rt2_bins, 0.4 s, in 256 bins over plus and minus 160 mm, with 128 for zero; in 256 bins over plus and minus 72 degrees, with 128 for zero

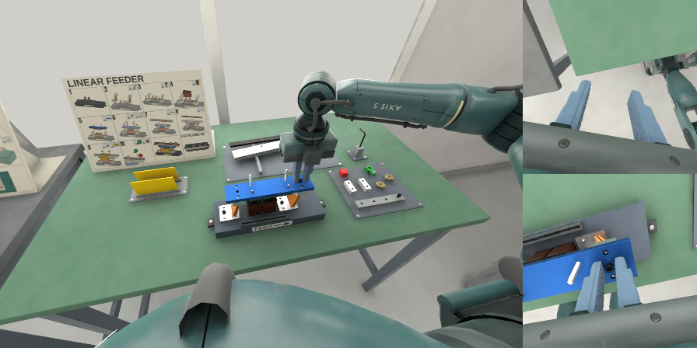R 430 -179 136, 0 0 -100, -3 -100 0, 15. L 329 413 233, 1 0 -100, -43 -90 -1, 45. Base. Head -11 45. Camera 109 -16 492, 69 -14 -71, -19 -98 0

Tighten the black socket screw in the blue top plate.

0 128 128 128 129 128 210 221 128 128 128 128 128 128 150 128 128 128 128 128
